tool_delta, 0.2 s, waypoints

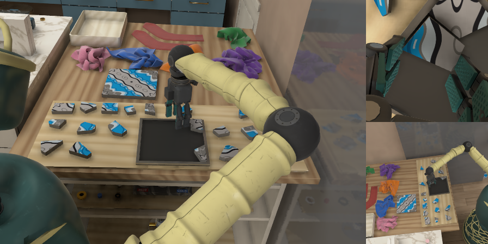R 28 735 991, -1 100 0, 46 0 -89, 66. Base. Camera 1615, 4 60 80, 100 -6 0

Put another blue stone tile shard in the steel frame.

R500500502500500500491 B500500500
